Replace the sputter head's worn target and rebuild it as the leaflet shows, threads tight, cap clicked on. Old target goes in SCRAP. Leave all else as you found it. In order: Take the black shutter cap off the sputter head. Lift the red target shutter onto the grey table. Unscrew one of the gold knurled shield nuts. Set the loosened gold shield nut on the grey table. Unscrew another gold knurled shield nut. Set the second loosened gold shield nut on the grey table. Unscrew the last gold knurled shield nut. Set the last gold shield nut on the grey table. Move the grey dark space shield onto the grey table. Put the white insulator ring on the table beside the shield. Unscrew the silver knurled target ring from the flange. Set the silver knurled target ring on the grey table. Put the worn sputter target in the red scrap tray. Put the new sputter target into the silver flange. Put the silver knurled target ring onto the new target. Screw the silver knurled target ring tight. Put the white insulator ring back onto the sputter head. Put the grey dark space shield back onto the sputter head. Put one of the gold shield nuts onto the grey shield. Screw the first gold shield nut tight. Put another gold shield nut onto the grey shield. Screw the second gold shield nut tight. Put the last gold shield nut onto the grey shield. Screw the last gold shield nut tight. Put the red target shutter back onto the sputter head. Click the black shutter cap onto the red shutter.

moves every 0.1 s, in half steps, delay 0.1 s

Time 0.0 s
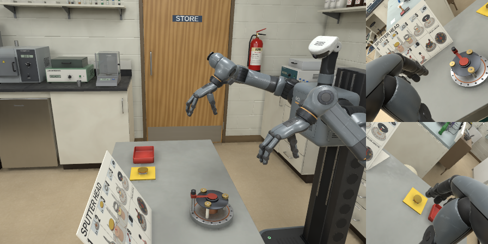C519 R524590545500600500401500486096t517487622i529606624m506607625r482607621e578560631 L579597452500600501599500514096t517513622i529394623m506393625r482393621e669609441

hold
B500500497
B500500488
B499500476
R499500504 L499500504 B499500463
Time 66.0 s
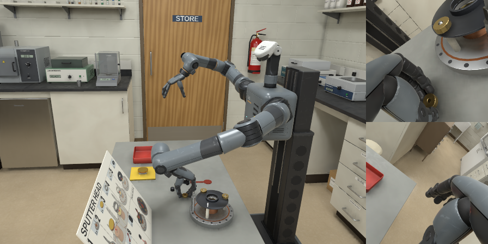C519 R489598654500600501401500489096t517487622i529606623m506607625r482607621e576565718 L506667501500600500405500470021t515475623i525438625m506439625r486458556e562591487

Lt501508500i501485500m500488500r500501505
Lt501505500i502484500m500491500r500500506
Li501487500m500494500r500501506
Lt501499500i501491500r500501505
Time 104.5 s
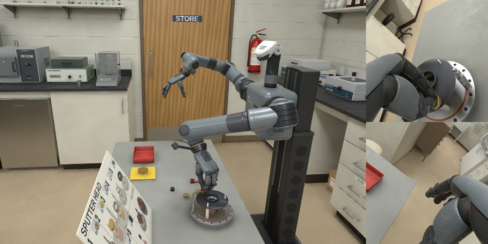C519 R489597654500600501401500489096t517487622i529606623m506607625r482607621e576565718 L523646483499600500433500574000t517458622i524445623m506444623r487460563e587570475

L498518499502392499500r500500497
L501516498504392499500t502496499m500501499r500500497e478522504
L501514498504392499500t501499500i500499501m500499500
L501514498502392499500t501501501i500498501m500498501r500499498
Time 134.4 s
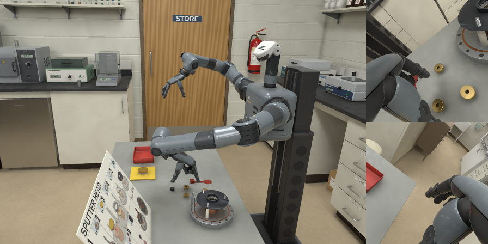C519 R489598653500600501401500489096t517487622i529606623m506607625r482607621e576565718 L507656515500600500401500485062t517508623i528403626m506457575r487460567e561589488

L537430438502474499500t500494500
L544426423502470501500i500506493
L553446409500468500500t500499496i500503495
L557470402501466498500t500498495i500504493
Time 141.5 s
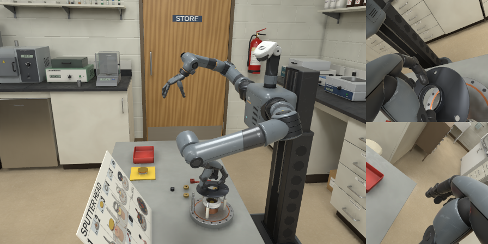C519 R489598653500600501401500489096t517487622i529606623m506607625r482607621e576565718 L530640476502600500418501443026t516483608i527425609m506455564r486457557e591577473

L491492601e489498503
L488498613
L489506617
L489514619
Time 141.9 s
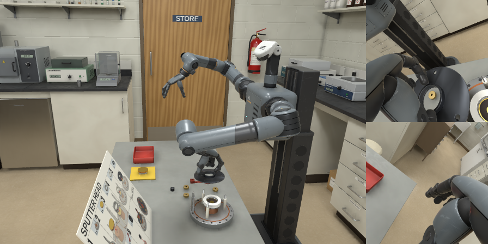C519 R489598653500600501401500489096t517487622i529606623m506607625r482607621e576565718 L528638497501600499418500443026t517483608i527425609m506455564r486457557e589576473

L489522617
L489528617
L489530617
L489530617
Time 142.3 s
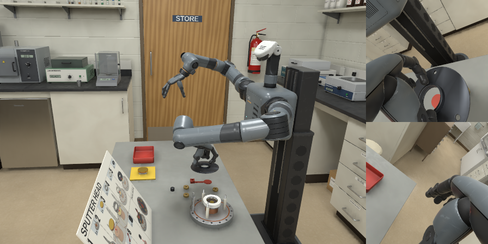C519 R489598653500600501401500489096t517487622i529606623m506607625r482607621e576565718 L526643522501600499418500443026t517483608i527425609m506455564r486457557e580580476

L487530617e440528531
L487532617e434526538
L487532617502498499500e436530547
L489532617e434530555
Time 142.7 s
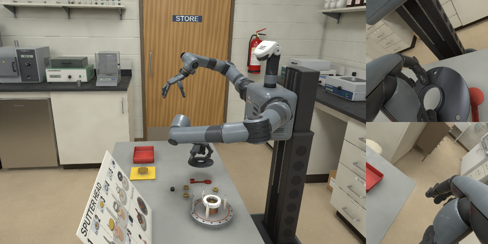C519 R489598653500600501401500489096t517487622i529606623m506607625r482607621e576565718 L524650547501600499418500443026t517483608i527425609m506455564r486457557e567586483

L489530617e439528558
L490532613
L490534601
L492540585
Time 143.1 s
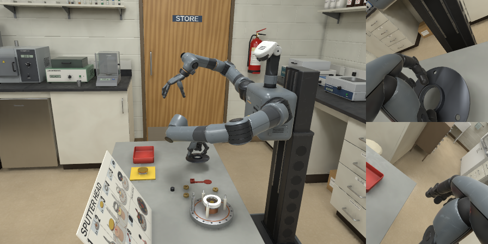C519 R489598653500600501401500489096t517487622i529606623m506607625r482607621e576565718 L522657572502600499418501442026t517483608i527425609m506455564r486457557e553593496

L496548555
L497550526
L497542510
L499526502
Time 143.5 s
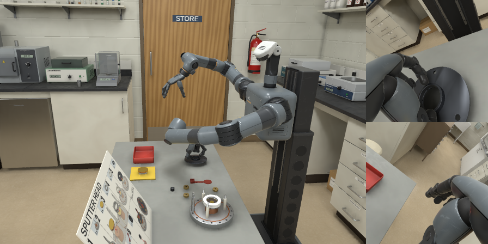C519 R489598653500600501401500489096t517487622i529606623m506607625r482607621e576565718 L521668585501600499418501442026t517483608i527425609m506455564r486457557e547600506

hold
hold
L501512498
hold
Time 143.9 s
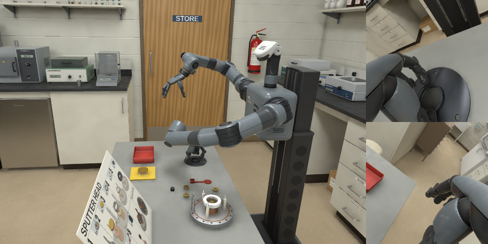C519 R489598653500600501401500489096t517487622i529606623m506607625r482607621e576565718 L521669585501600500418501442026t517483608i527425609m506455564r486457557e547600506

L502514499t502491498i499508498
Lt501498500i500503500
L501512498t500501500i500499500
Lt500502500
Lt500503501i500498501
Lt500503502i500497502
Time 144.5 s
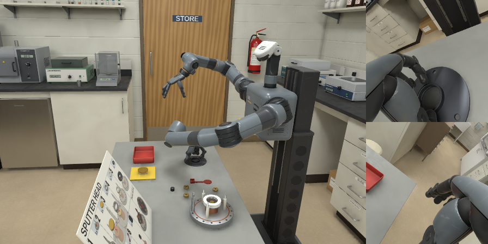C519 R489598653500600501401500489096t517487622i529606623m506607625r482607621e576565718 L521669585501600500418501442028t517484607i527424608m506455564r486457557e547601506

L500504500t500507507i500493507m500500502r500501502
Lt500507508i500492509m500500506r500502506
Lt500508507m500502507r500503507
Lt499508505i500494504m500501507r500502506
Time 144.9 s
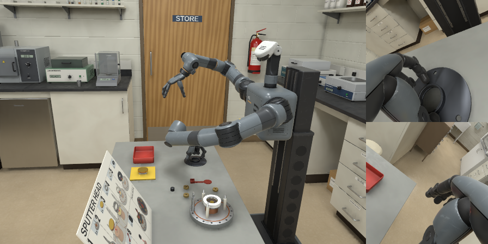C519 R489597653500600501401500489096t517487622i529606623m506607625r482607621e576565718 L521668586501600500418500442034t518488614i527419616m506456568r487459560e547600506

Lt499508503m500500505r500500504
Lt499509503r500500503
L497516495i501496501m500500502
L497514495t498510502m500500501
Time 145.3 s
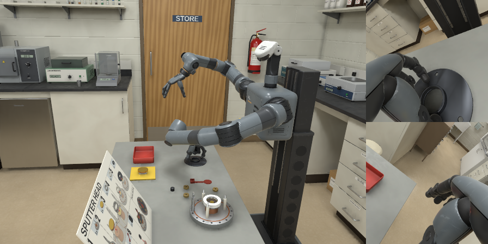C519 R490597653500600501401500489096t517487622i529606623m506607625r482607621e576565718 L521668586500600500418500442037t518489616i527415618m506456574r487460566e547600506

L497508495t498510501i500498500m500500501
L497496495
L497482495t500499499i500505500
L498468499t501488498i499510499m500500497r500500498
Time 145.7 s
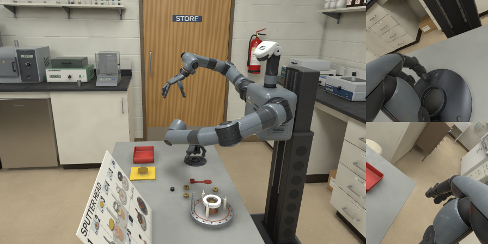C519 R489598653500600501401500489096t517487622i529606623m506607625r482607621e576565718 L521667585500600499418500442046t516497617i527413618m506456575r487460566e547600506

L500466500t501483498i499514499r500500497
L502480501t500501500i500499500m500500501r500500501
Lt500501500i500499500m500500501r500500501
L500500500t500498500i500501499m500500498r500499498
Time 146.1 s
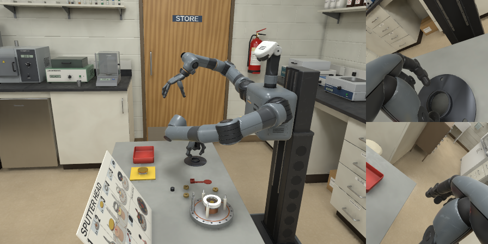C519 R489597653500600501401500489096t517487622i529606623m506607625r482607621e576565718 L521661585501600500418500442031t517486616i527421618m506456574r487460565e547597505

Lt500492499i499507498r500500497
Lt500506501i501494501
Lt500511503i501488504m500501505
Lt500517506i502481507m500497523r500500501
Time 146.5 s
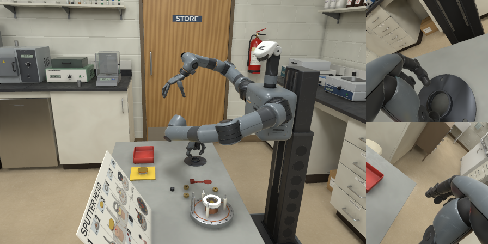C519 R489598653500600501401500489096t517487622i529606623m506607625r482607621e576565718 L521661585501600500418501442031t517486616i527421618m506456571r487460563e547597505

Lt500519506i502480506m500476546r500500502
Lt500518503m500443546r500500503
Li501490499r500500503
Lm500465508
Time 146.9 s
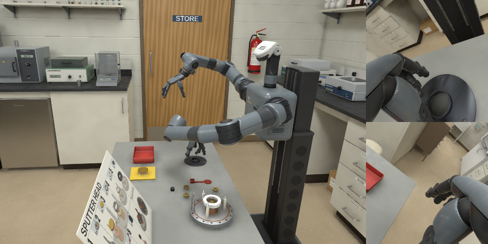C519 R489598653500600501401500489096t517487622i529606623m506607625r482607621e576565718 L521662585501600500418501442084t517509623i529397625m506421623r487460565e547597505

Lt500503499m500482500
hold
Lt500501500
hold
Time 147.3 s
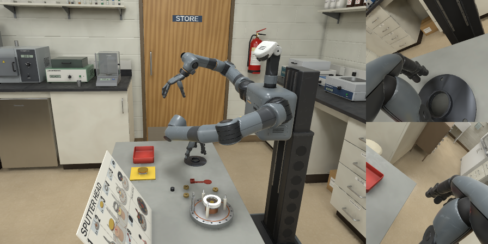C519 R489598653500600501401500489096t517487622i529606623m506607625r482607621e576565718 L521662585501600500418501442096t517513622i529394624m506394625r487460567e547597505

L501498490500504500500t500489502i500505501m500505500
L504492470500512500500t500488502i499510501m500511500
L505484450500520500500t500493502i499510501m500511500
L506478431499528502500i500502499m500504499
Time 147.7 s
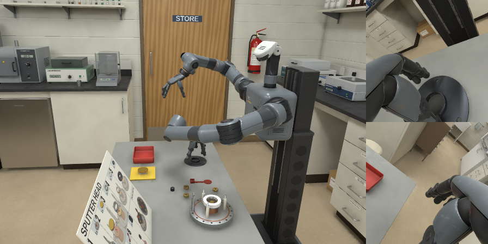C519 R489598653500600501401500489096t517487622i529606623m506607625r482607621e576565718 L521660581501600500415501447086t517504623i528403626m506401625r487460567e548596504

L508474415499538502500t500501500i500501499m500503500
L510472401500546500500
L512470393500554500500t500500499
L511468389498558499500t500498499
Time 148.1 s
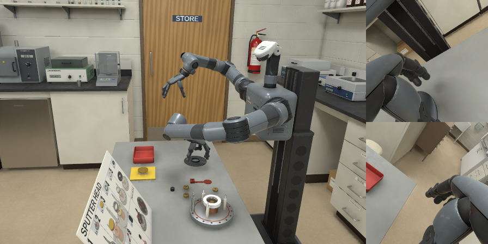C519 R489598653500600501401500489096t517487622i529606623m506607625r482607621e576565718 L523655562500600500403500475082t517504624i528405625m506405625r487460567e553591496

L512466387498562499500t500498501i500502501m500502500
L512466387498564499500t500499500i500500501m500500499e533438471
L511466389498566501500t500499500i500499500m500499500e538420473
L511466389498566501500i500499499m500499500e546420475
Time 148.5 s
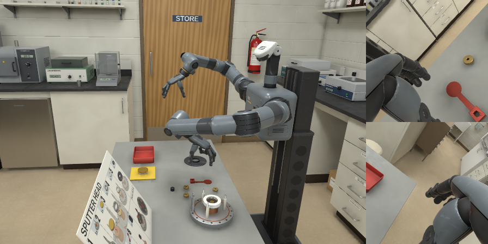C519 R489598653500600501401500489096t517487622i529606623m506607625r482607621e576565718 L525648537500600500402500521080t517502624i528406625m506406624r487460567e560582489

L512468387498566499500e558436470
L512468387498566499500e567452468
L512472385498564499500
L513478383498562499500
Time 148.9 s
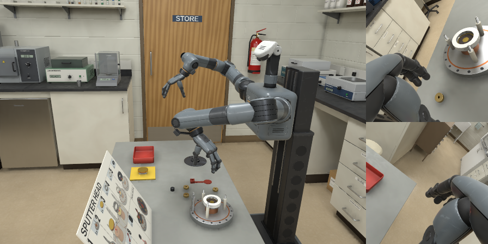C519 R489598653500600501401500489096t517487622i529606623m506607625r482607621e576565718 L527640513500600500424500565080t517501624i528405624m506405625r487460567e572568482

L512484385498558501500
L510492387498554501500
L510496395498548501500
L510500409498540501500
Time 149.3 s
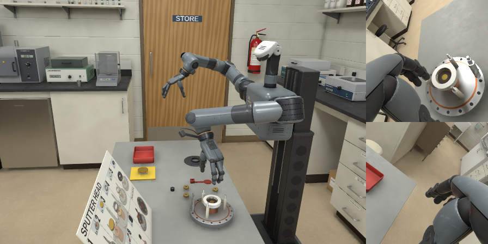C519 R489598653500600501401500489096t517487622i529606623m506607625r482607621e576565718 L529638489501600500457500590080t517501624i528405624m506405625r487460567e592565475

L507500427498530501500
L503498443498522501500
L502498461498514501500
hold
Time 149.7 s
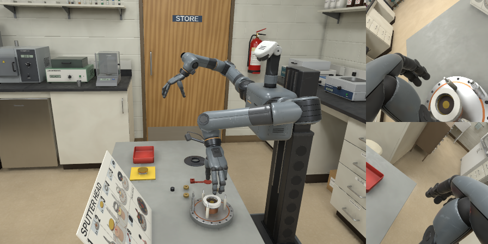C519 R489598653500600501401500489096t517487622i529606623m506607625r482607621e576565718 L530638474501600500476500597080t517501624i528405624m506405625r487460567e605564473

L501500496
hold
hold
L500514500
L501530498
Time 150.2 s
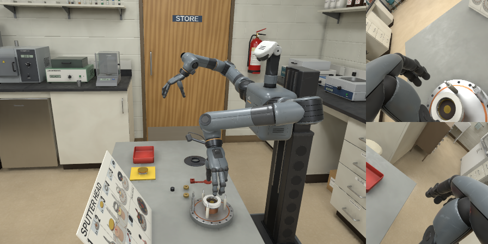C519 R489598653500600501401500489096t517487622i529606623m506607625r482607621e576565718 L530638473500600499477501597080t517501624i528405624m506405625r487460567e607564473

L501542498501500498500
L501546498499498498500
L501544498
L500538500
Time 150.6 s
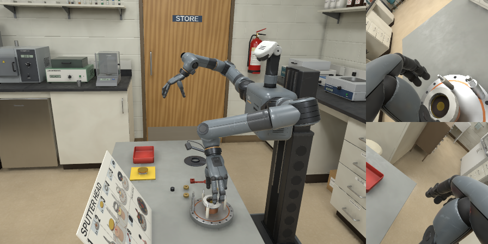C519 R489598653500600501401500489096t517487622i529606623m506607625r482607621e576565718 L530647473502600499477502597080t517501624i528405624m506405625r487460567e604566473

L500530500
L500522500
L500512500
hold
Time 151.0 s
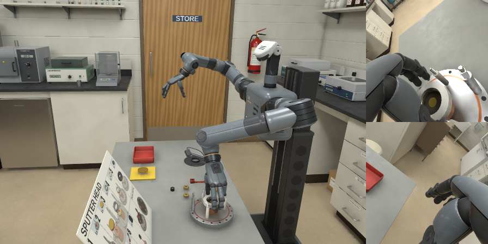C519 R489598653500600501401500489096t517487622i529606623m506607625r482607621e576565718 L530653473502600499477501597080t517501624i528405624m506405625r487460567e601567473

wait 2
Lt500497500i499507501m500505500
hold
Lt500497500i499506500m500505500
Lt500497500i500503500m500505500
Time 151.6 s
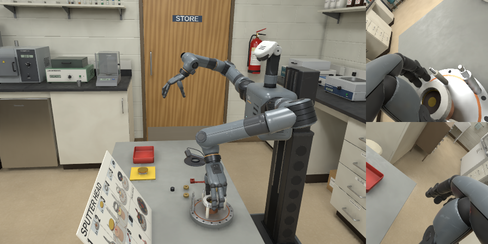C519 R489598653500600501401500489096t517487622i529606623m506607625r482607621e576565718 L530653473501600499477501597073t517499624i527410625m506409625r487460567e601567473

Lt500497500i500503500m500505500
Lt500497500i500504500m500505500
Lt500497500i500504500m500505500
Lt499497500i500504500m500505500
